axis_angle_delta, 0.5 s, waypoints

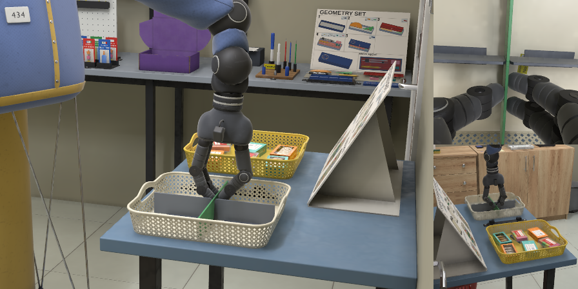R 893 -122 48, -6 -5 -100, -91 -40 7, 1, tips 0 -13 176, 15 10 178, -15 11 178. Base. Camera 1756 -1226 532, -60 76 -26, 78 62 2

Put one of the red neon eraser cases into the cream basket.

position: 0.0 0.0 0.0; rotation: 0.83 -0.31 0.46 0.2; gripper: 1.1; thumb: 0.0 -0.5 0.0; index: 0.0 0.6 0.0; middle: 0.0 0.6 0.0
base: 0.0 0.0 0.0
